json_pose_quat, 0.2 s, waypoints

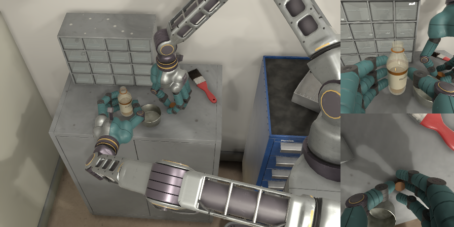R 589 -514 29, -2 0 -100, -94 33 2, 25, tips 0 -21 231, 37 8 229, 0 32 235, -37 8 229. L 772 -437 100, -4 -98 -21, -100 5 -2, 51, tips 0 41 232, 37 -36 234, 0 -38 234, -37 -37 234. Camera 414 536 1317, 11 -61 -79, -99 -11 -5
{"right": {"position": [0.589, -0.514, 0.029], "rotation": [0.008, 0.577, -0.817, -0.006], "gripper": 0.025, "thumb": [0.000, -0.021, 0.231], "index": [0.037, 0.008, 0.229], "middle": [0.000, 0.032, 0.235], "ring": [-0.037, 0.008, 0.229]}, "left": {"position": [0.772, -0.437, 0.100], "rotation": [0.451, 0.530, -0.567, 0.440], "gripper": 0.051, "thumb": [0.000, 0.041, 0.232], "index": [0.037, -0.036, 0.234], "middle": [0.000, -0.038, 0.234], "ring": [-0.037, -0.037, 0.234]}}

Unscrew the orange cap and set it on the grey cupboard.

{"right": {"position": [0.589, -0.514, 0.025], "rotation": [0.005, 0.577, -0.817, -0.002], "gripper": 0.027, "thumb": [0.000, -0.023, 0.231], "index": [0.037, 0.010, 0.229], "middle": [0.000, 0.033, 0.235], "ring": [-0.037, 0.010, 0.229]}, "left": {"position": [0.773, -0.438, 0.100], "rotation": [0.427, 0.502, -0.608, 0.442], "gripper": 0.036, "thumb": [0.000, 0.027, 0.227], "index": [0.037, -0.030, 0.232], "middle": [0.000, -0.030, 0.232], "ring": [-0.037, -0.031, 0.233]}}
